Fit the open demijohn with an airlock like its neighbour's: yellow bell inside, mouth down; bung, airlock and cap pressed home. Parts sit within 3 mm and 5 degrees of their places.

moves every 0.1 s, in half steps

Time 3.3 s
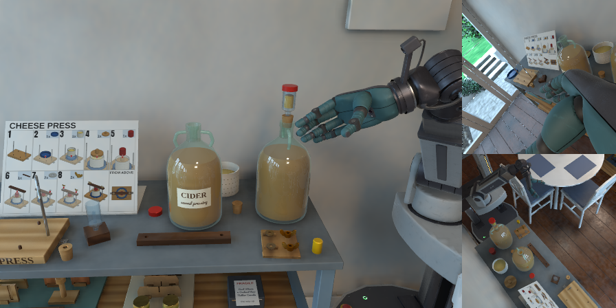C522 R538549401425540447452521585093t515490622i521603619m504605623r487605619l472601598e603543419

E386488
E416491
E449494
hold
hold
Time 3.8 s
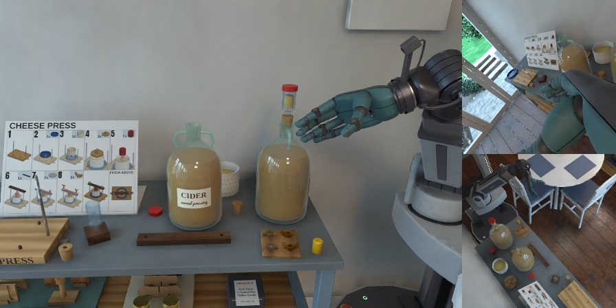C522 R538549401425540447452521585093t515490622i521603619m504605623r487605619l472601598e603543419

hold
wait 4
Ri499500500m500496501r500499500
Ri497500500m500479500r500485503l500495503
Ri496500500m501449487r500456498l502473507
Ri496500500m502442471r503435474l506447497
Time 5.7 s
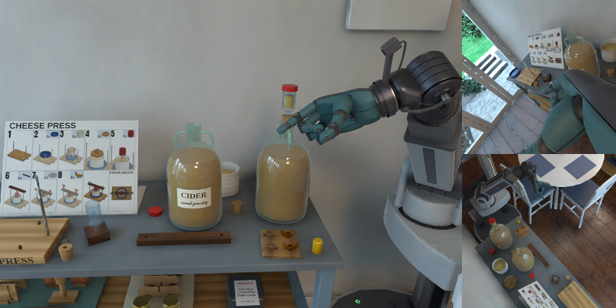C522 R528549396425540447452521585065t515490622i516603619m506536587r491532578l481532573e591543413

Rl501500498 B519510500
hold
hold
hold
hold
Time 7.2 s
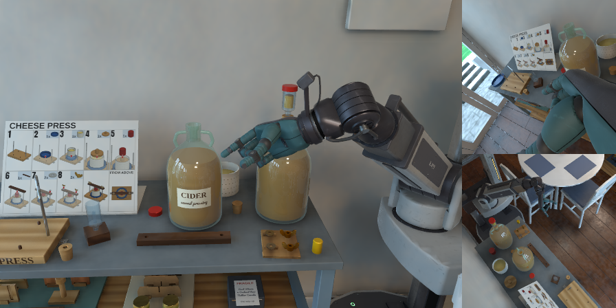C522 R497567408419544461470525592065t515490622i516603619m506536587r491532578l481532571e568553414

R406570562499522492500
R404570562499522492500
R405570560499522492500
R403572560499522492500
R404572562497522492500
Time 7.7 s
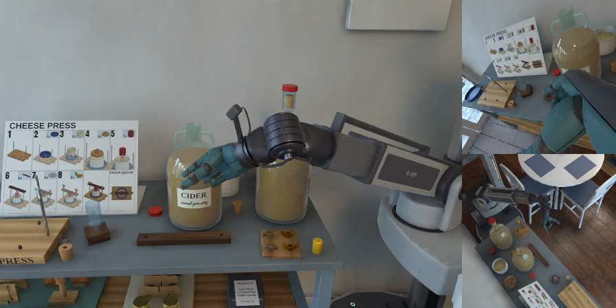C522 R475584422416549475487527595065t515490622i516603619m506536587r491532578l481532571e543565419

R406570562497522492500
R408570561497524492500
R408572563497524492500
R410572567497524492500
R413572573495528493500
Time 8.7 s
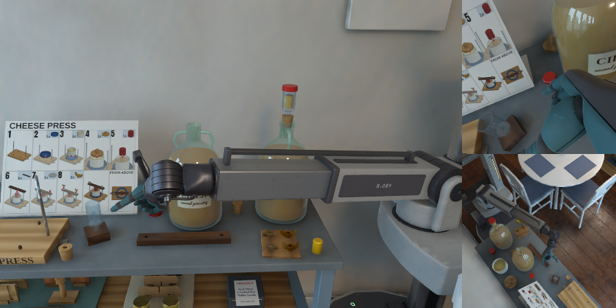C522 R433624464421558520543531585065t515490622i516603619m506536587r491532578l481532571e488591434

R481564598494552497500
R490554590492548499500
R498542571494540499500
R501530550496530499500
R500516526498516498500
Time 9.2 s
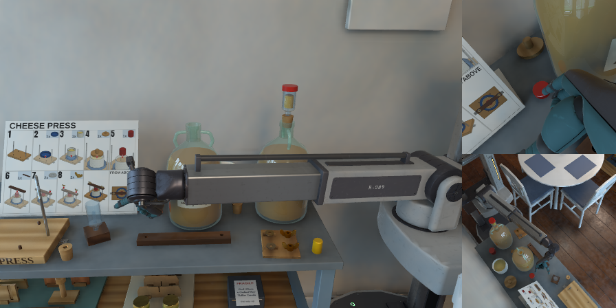C522 R432636484433560543570534562065t515490622i516603619m506536587r491532578l481532571e472601446

hold
hold
hold
hold
R500504514500502500500
R500510528
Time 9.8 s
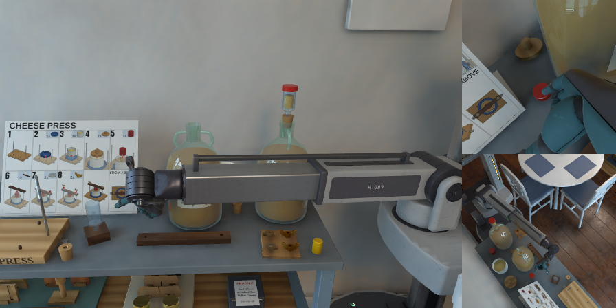C522 R432637486434561544571534561065t515490622i516603619m506536587r491532578l481532571e471602447

R499514535500504500500
R497516535500504500500
R496520531500506500500
R498524527500508500500
R498526516500508500500
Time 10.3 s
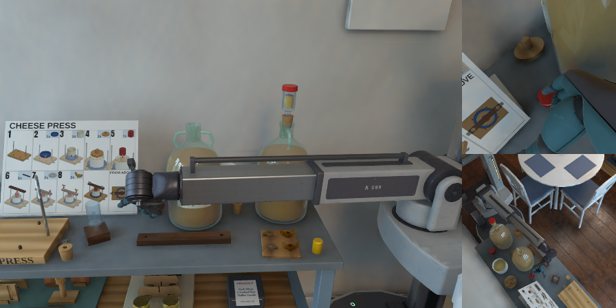C522 R431642494436560547575534557065t515490622i516603619m506536587r491532578l481532571e468606454

R499524508500506500500
R500516502500504500500
R500508498
R497506492498494500500
R496504486496486503500i497501499
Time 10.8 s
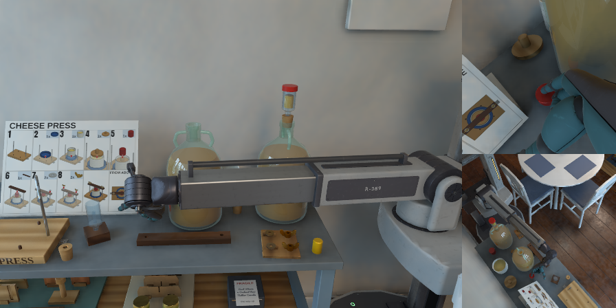C522 R431645494437560548575533557065t515490622i519604619m506536587r491532578l481532571e467609454

R495504478492478503500
R492502473490472503500
R490502471490470501500
R490502469490470501500i495498500
R490502469490468503500
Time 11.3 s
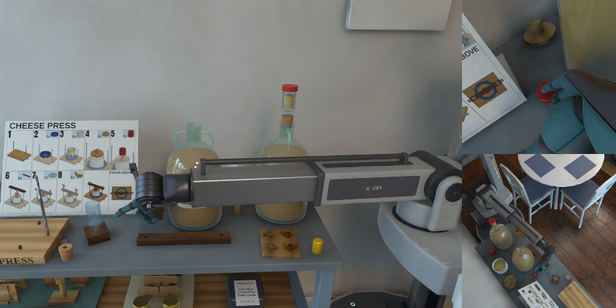C522 R429644485427562527559537572066t515490622i519605618m506536587r491532578l481532571e475607452

R490504471490468503500i494497500
R490504473490468501500i494497500
R490504471490468501500i493497500
R490506473490468501500i493498500
R490506473488468500500i493498500
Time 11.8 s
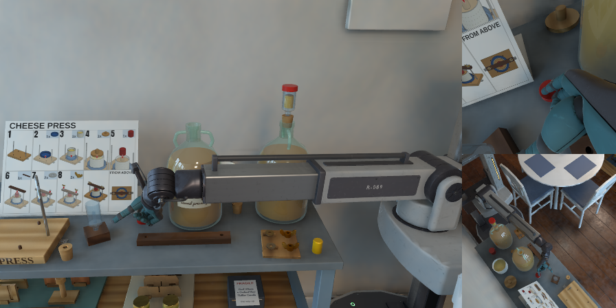C522 R427643478422563505539541582065t515490622i517603619m506536587r491532578l481532571e482604453

R490506475488468500500
R490506475488470500500
R491508479490476499500
R492506485492482499500i494500499
R494494489492488501500i494501498
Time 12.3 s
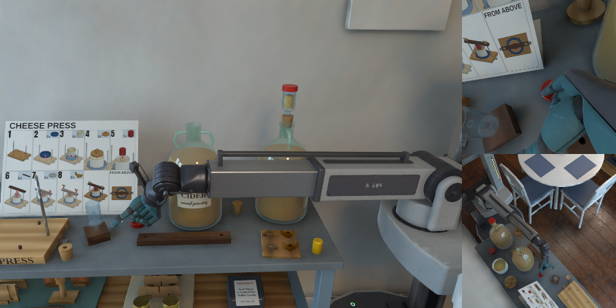C522 R426642472425564484520545587064t515490622i514601619m506536587r491532578l481532571e485602456

R497478490
R500464488i497502499
R502460486i503501500
R501472490i504501500
R499490496
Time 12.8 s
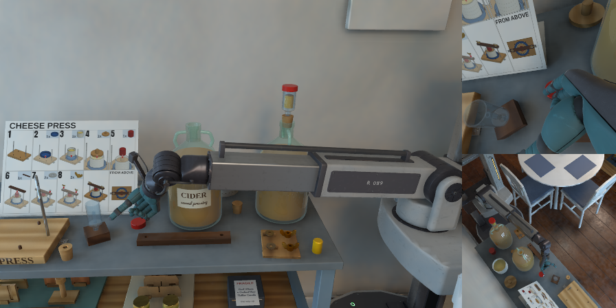C522 R426635469425563481518547586065t515490622i514603618m506536587r491532578l481532571e486596455

R500500500
hold
R498500498t500502500i500498501
R494500485506496501500t500506500i500495502
R487498465510490503500t500509500i500492503
R480498442517486504500t500510500i500491503
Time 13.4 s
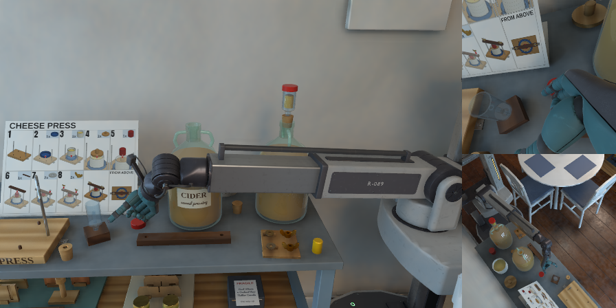C522 R425635465425563481515544589057t515496622i515599620m506536587r491532578l481532571e485596451

R473498425521482505500t500510500i500490502
R466498416525478509500t500506500i500497500m500500499
R458498415528474512500t500513500i500487502m500499498r500499498l501500499
R445498423528470514500t500499500i500503500m500500499r500499500l501500500
R435502440526468515500t500501500i500501500
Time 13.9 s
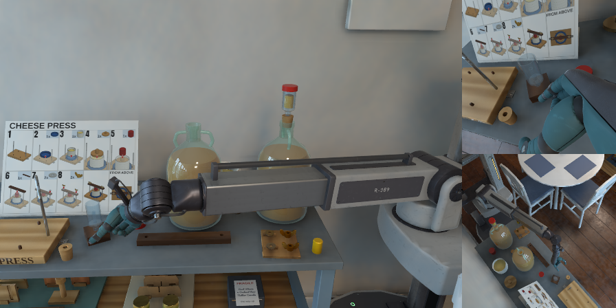C522 R415634444424562480493522597037t515509622i515587623m506536586r491531577l481532570e481602432

R433506467527468517500t500499500i500501500m500501501r500500501
R441512494523472517500t500511499i500483501m500500499r500500499l501500499
R458518514518476514500t502531495i503463498m501498496r500499496l501500497
R473520524512482511500t500499500i500503500m500500501r500501500l501501500
R489514522505490507500i499513500r500501501
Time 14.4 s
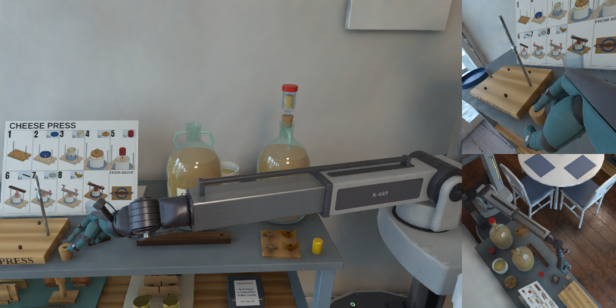C522 R402637440422558474470502595011t516525620i517566623m506535584r491531576l482532569e475612434

Ri498520500
R501500504l500500501
Rt500497500
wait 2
R499498504
hold
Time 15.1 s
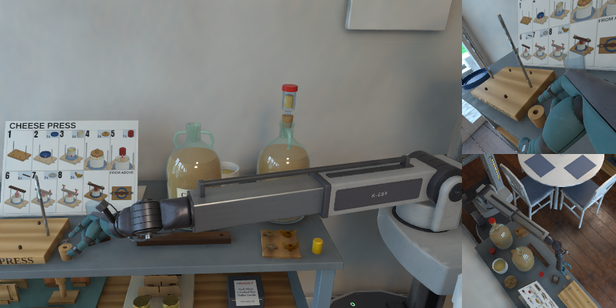C522 R401638442422556473467500594038t515508622i515586623m506536587r491532578l481532570e476613436

hold
hold
R487508508
R476516513500502500500
R472526516
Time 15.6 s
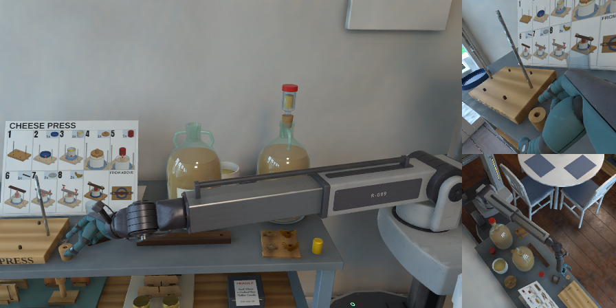C522 R397640444422556473468500595038t515508622i515586623m506536587r491532578l481532570e473615437

R478532513500502500500
R486532512
R491526509500502500500
R497514505
hold
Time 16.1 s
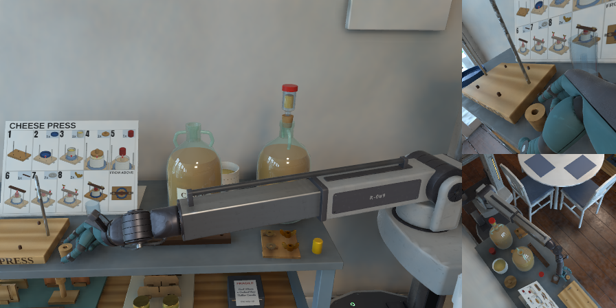C522 R394647446421556474469500595038t515508622i515586623m506536587r491532578l481532570e469621438

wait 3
Rt500502500i500498500
Rt500506500i500494500
Rt500509500i500491500
Rt500510500i500490500
Ri500489500
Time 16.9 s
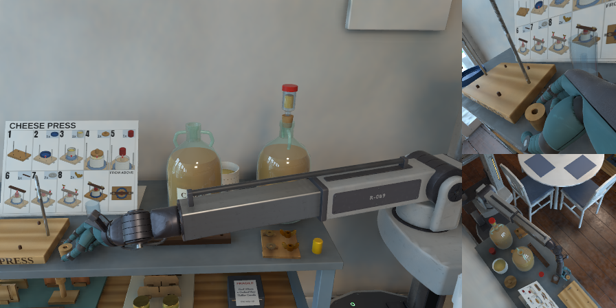C522 R395647446421556474469500595024t515518622i515576623m506536587r491532578l481532570e469621438

Rt500505500i500489500
Rt500504500i500490500
Rt500505500i501491500
Rt500506500i500496500
Rt500500499i499500500
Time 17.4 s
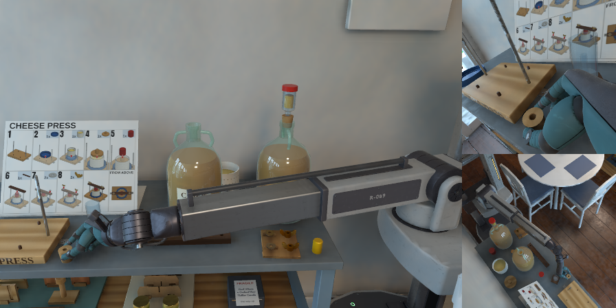C522 R395647446421556474469500595013t515523623i516565623m506536587r491532578l481532570e469621438

Rt501509497i501492498m500499498r500499498l501500499
Rt502518494i503482495m501498496r500499496l501499496
R500498502t502524492i504476492l502499496
R500488502i504477493m500498496r500499496l502499496
R502474502t502522493m500498496r500499496l502500496
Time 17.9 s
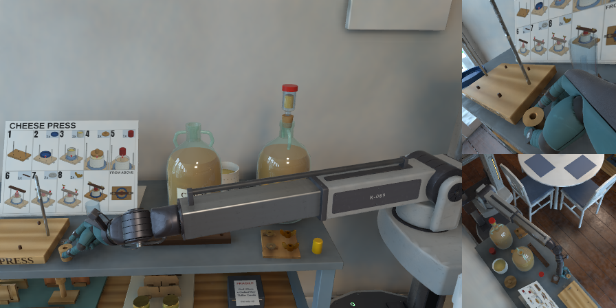C522 R395645446421556474469500595009t515525621i517564622m507534583r492530574l483531565e469620438

R506462499m500498496r500499496l501500496
R510454499m500499496r500499496l501499496
R512454500m500499496r500499496l501499496
R514460500t504522493m500499496r500499496l500500496
R510476499m500499496r500499496
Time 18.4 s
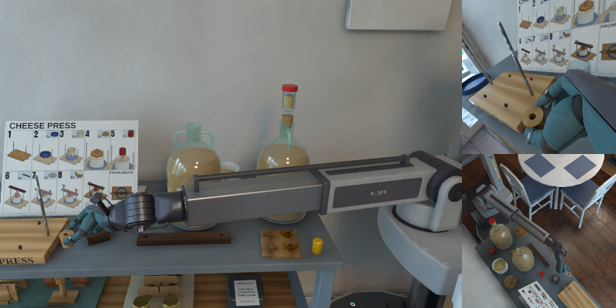C522 R398634445421556474469500595008t514525621i519563623m507532576r492529568l483531559e472611438

Rt505522493m500499496r500499496
Rm500500497r500500496l500500499
hold
Rm500501498r500500497
R500494502
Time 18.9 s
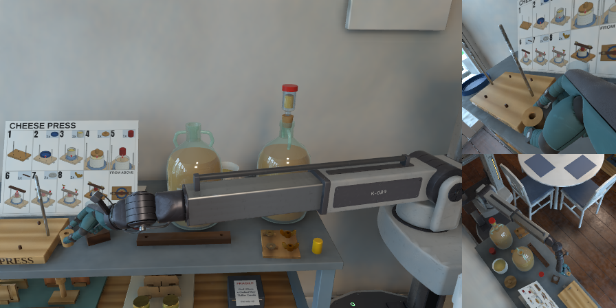C522 R398634445421556474469500595008t516524621i519563623m507532572r492529565l483531557e472610437

R500486502t505522493m500501498e500486500
R500476502e500476500
R498466502e498466502
R498460502e500460502
R500450502e500452500
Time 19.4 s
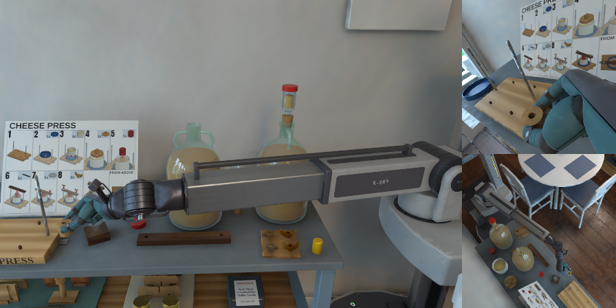C522 R398626445421556474469500595009t517524622i519564623m507533570r492528565l483531557e472603437

R500448502e502450500
R500448502e500450500
R500452502e500454500
R500464502e500464500
R498460502e500460500
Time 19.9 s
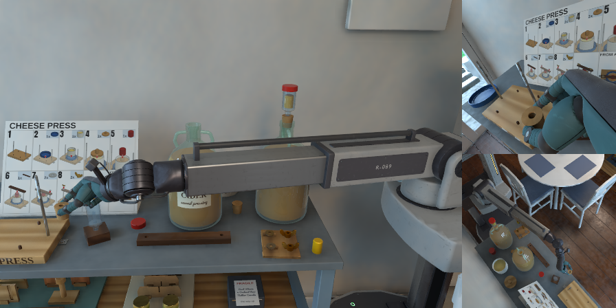C522 R398614445421556474469500595009t518524622i519564623m507533570r492528565l483531557e473591437

R498454502e500454498
R500452502e500452500
R500454500e502454500
R500454500e502454498
R500454502e500454500
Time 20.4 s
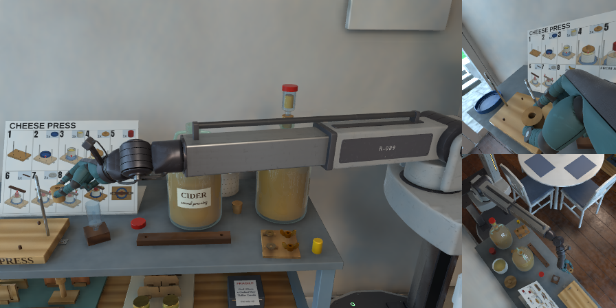C522 R398601445421556474469500595009t518524622i519564623m507533570r492528565l483531557e472578437

R500454502e500454500
R500450502e500452500
R500458502e500460500
R498466502e500466500
R498464502e500464500
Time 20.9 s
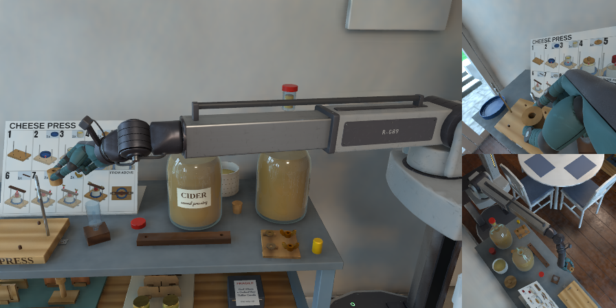C522 R398590445421556474469500595009t518524622i519564623m507533570r492528565l483531557e472567437

R500460502e500460500
R500458502e500458500
R500454502e500454498
R500452502e500452498
R500454502e500454500
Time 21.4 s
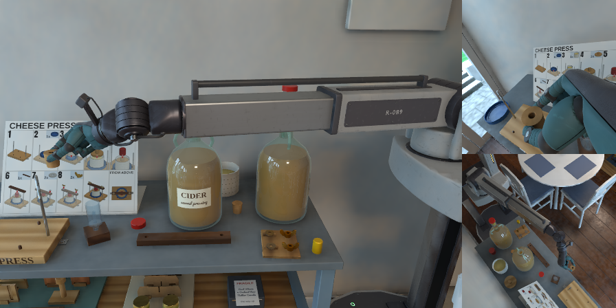C522 R398580445421556474469500595009t518524622i519564623m507533570r492528564l483531557e473556437

R498458502e500458500
R498464502e500464500
R500474502e500474500
R500484502t504522493m500500499r500501498e500484500
hold
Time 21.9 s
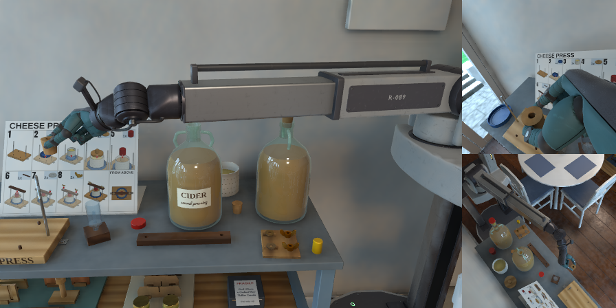C522 R398572445421556474469500595009t518524622i519564623m507533570r492528564l483531557e472548437

hold
hold
hold
R524494513500504500500
R552490527500510500500
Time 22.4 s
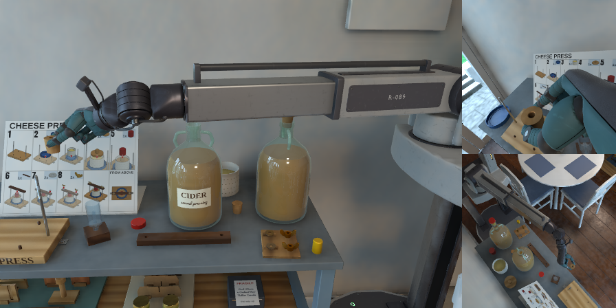C522 R401571447421556476471500596009t519524622i519564623m507533570r492529564l483531557e474547438

R580486539500516500500
R599482547500520500500
R612480553500522500500
R617480556500522500500
R619482558500524500500
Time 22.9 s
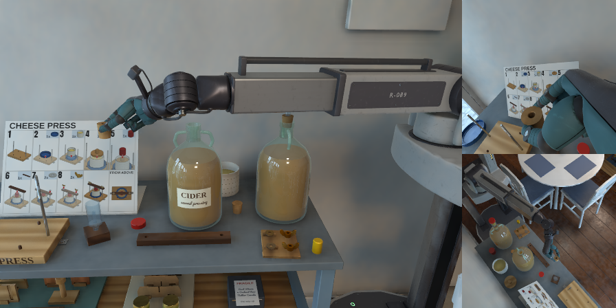C522 R429567460417556490488500599009t519524622i519564623m507533570r492529564l483531557e497544442

R617482558500524500500
R617482558500524500500
R617480558500524498500
R617482558500526498500
R617484558502526500500
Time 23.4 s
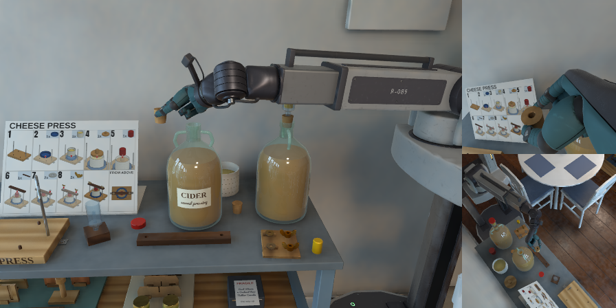C522 R460562475417556508510501600009t519524622i519564623m507533570r492529564l483531557e523540448

R617486560502526500500
R613488561500526498500
R606496562500528498500t501521493i501477492
R589508558500526500500
R561518550500522500500
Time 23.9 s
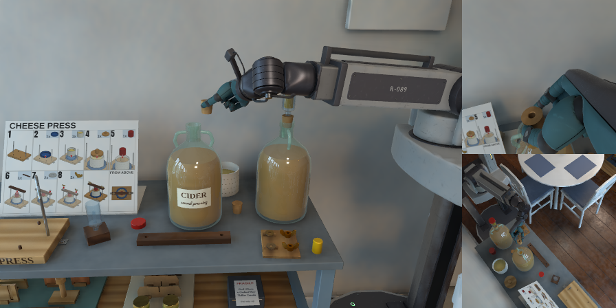C522 R487562491421555526531501595009t519524622i518563623m507533570r492529564l483531557e543539455

R538522539500518498500
R515516522502512498500
hold
R498502502500502500500
hold
R494500503
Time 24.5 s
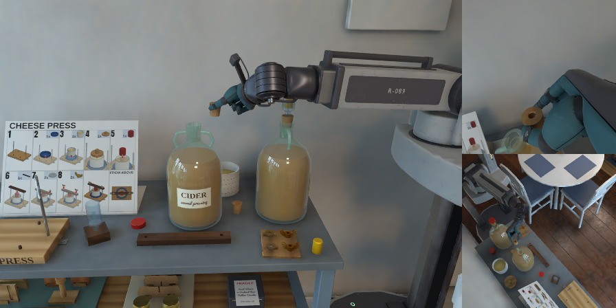C522 R491564494423556531537500593009t519524622i518563622m507533570r492529564l483531557e545542457

R475502506500498498500
R453504509499494496500
R439512511501492496500
R437518511501490496500
R449526509501488496500
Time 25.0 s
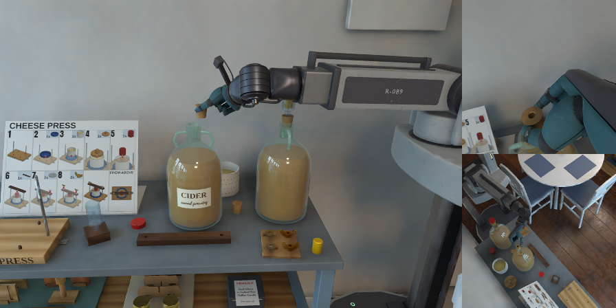C522 R481566496423557528534499594009t519524622i518563622m507533570r492529564l483531557e536543459

R467530507501488496500
R484528504t500522493
R494524503500498498500
R498520500
R498516498
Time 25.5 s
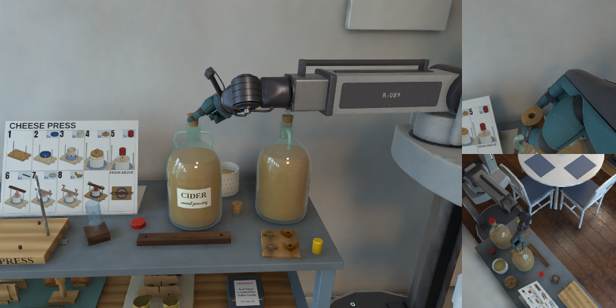C522 R475573497423559524528497596009t518524622i518563623m507533570r492529564l483531557e533548461

R496518499
R496520501
R496514501
Rt498520494i501476492
R496504501
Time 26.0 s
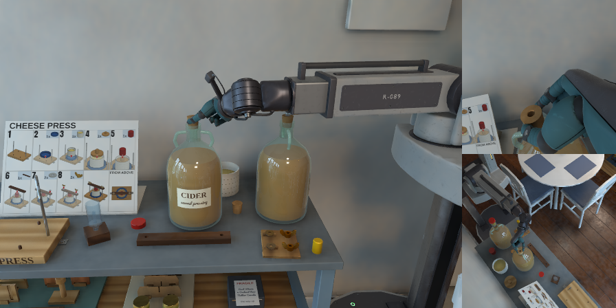C522 R475575497423559524528497596008t520525621i517564622m507533570r492529564l483531557e533550461

R498498502
hold
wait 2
Rt499510497i502488497r500500499
R498498502t500501500i499500500r500500501
Rt500499500i500501500r499500500
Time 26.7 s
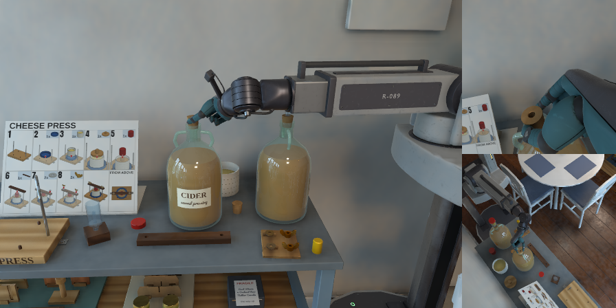C522 R475574497423559524528497596010t519524622i515565623m507533570r492529564l483531557e533549461

R502496502r500500499
R512490498t500499500i500500499r500500499
R525480492i500501500
R542464482500496502500t500496500i500505500m500500501r500500501
R548454469500490502500t498493500i500511500m500500503r500500503l500500502
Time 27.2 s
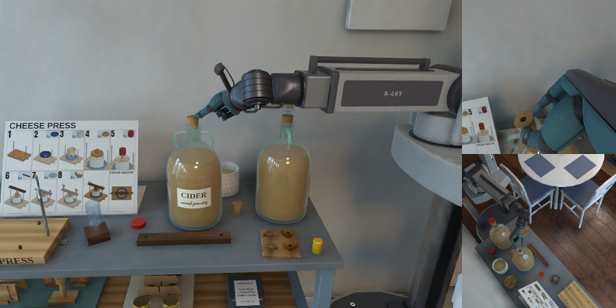C522 R482568494422559522526497597015t519520622i515568623m507533570r493529565l483531557e539545459

R520454441501488504500t498490500i500514500m500502511r499501510l500501509
R480462416499486504500t497493500i500512500m500501507l500500506
R441492407499486504500m500502510l500501509
R422526416499488504500i500504500m500502507r500501503
R413554427500488502500m500502507r500501503l500501503
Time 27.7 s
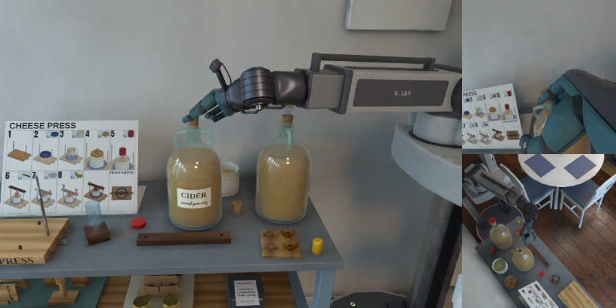C522 R472566472418556513515498599032t516512622i515583623m507535583r492530576l482531567e536542446

R413568441498490502500m500501503l500501502
R413578456498492502500m499501502r500501502l500501502
R414584465498494502500l500501502
R415592471498494502500l500500502
R418594479498494502500
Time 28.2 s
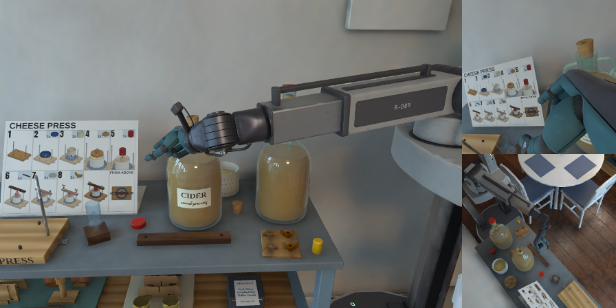C522 R449587461416554508509499600033t515512622i515583623m506536586r492531578l482532570e517559437

R420600491498494502500
R422602503498492502500
R425602514498490502500
R427600524498490502500
R427588528498490502500
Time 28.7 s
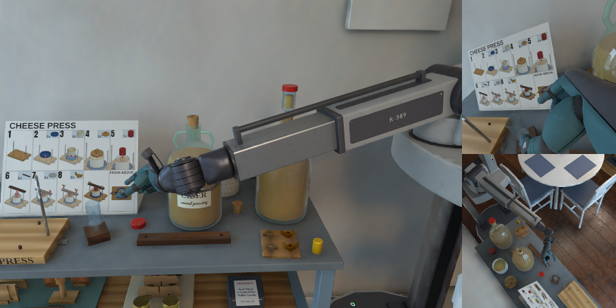C522 R429613462415552501502500600033t515512622i515583623m506536586r492531578l482532570e499583438

R429574528498492502500
R442552522500494502500
R458536520500496500500
R477518511
R493508507
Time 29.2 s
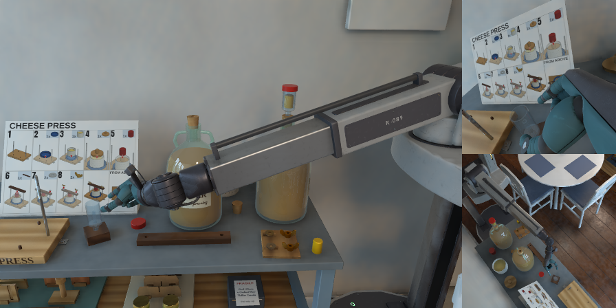C522 R418623466414552498497500600033t515512622i515583623m506536586r492531578l482532570e487594444

hold
hold
R485512508500498500500
R470524514500496500500
R458534518500496500500
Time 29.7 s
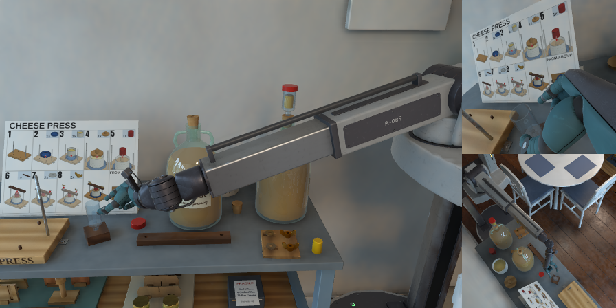C522 R415626468414552497496500600033t515512622i515583623m506536586r492531578l482532570e485597445

R456534516498496500500
R461530511498494500500
R473522508500494500500
R486510504
R494502503500498500500
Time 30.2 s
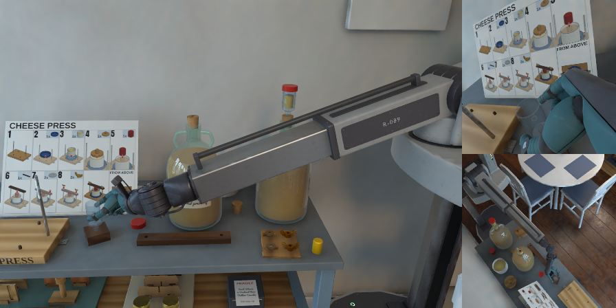C522 R406632470415552493492500600033t515512622i515583623m506536586r492531578l482532570e477603449

hold
R500500502
hold
hold
R500500500
hold
R500500500
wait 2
Rt500503500i500498500
Rt500507500i500495500
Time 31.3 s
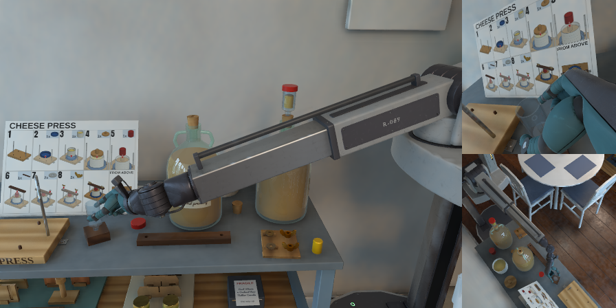C522 R406632470415551493492500600032t515512622i516583623m506536586r492531578l482532570e477603449

Rt500510500i500492500
Rt499509500i499490500
Ri499489500
Rt500504500
Rt500494500
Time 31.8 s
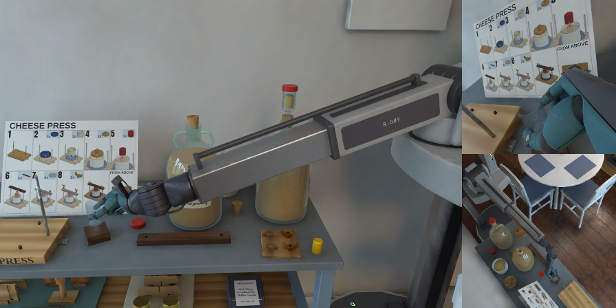C522 R406632470415551493492500600017t515521622i515571623m506536586r492531578l482532570e477603449

Rt501502499i501491499m501499498r500499497l500500499
Rt501510497i502486498m501498496r500499496l501499496
Rt502515496i502487498r500499496l502499496
R500492502t502517496i502486498m500498496r500499496l502500496
R500474502t501518496i502484497m500498496r500499496l501500496
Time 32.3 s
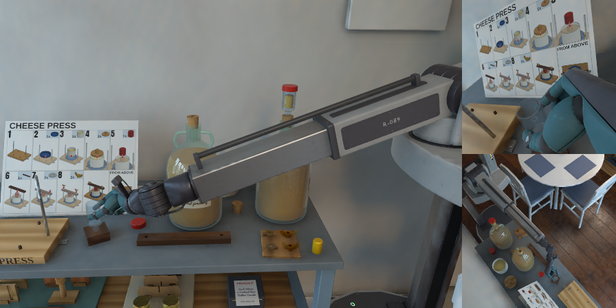C522 R406632470415551493492500600016t515519622i515567623m507534583r492530575l483531566e477602449

R500450500500502500500t501517496m500499496r500499496l501499496
R502426500500506500500t501516497m500499496r500499496l501499496
R514408498500512500500t502516496m500499496r500499496l501500496
R536396499500516500500m500499496r500499496l500500497
R558396498500518500500m500499496r500499496l500500498
